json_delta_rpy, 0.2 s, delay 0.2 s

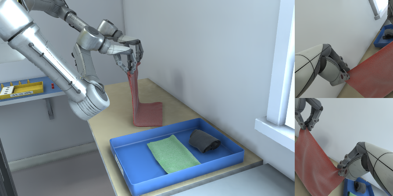R 525 65 266, 28 -2 -96, 96 -5 28, 0, tips 17 39 135, 28 54 136, 9 55 137, -11 51 132. L 630 254 265, 23 -16 -96, -80 53 -28, 1, tips 16 -34 134, 25 -51 134, 5 -52 136, -11 -51 131. Base. Camera 198 -1016 571, 32 87 -37, 93 -37 -6

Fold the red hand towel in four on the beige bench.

{"right": {"position": {"x": -22.1, "y": 11.6, "z": -26.4}, "rotation": {"roll": 0.0, "pitch": 1.9, "yaw": 0.3}}, "left": {"position": {"x": -21.4, "y": 12.3, "z": -25.4}, "rotation": {"roll": 1.2, "pitch": 1.6, "yaw": 0.3}, "grip": 0.00}}
